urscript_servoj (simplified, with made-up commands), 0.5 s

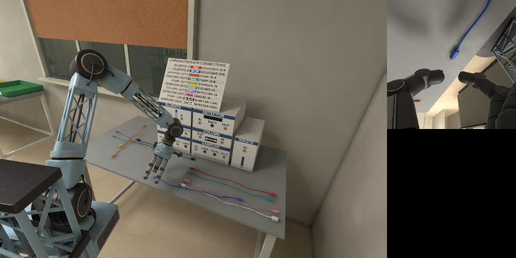R joints -12 34 -52 120 42 67 110, 505 -166 70, -12 37 -92, -99 -9 9, 25, tips 0 -25 158, 30 124 157, 0 23 160, -30 125 157. Torso joints 395. Base. Camera -340 -492 774, 88 13 -45, 16 -99 4
servoj([-0.2175, 0.5984, -0.9030, 2.0957, 0.7410, 1.1650, 1.9130])
rq_move(214)
set_thumb([0.000, -0.025, 0.158])
set_index([0.030, 0.124, 0.157])
set_middle([0.000, 0.023, 0.160])
set_ring([-0.030, 0.125, 0.157])
set_torso([0.395])
set_base([0.000, 0.000, 0.0000])

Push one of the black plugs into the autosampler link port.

servoj([-0.3173, 0.6219, -0.7935, 1.9236, 0.4880, 1.2364, 1.6148])
set_ring([-0.030, 0.124, 0.157])
set_base([0.000, 0.000, -0.0001])
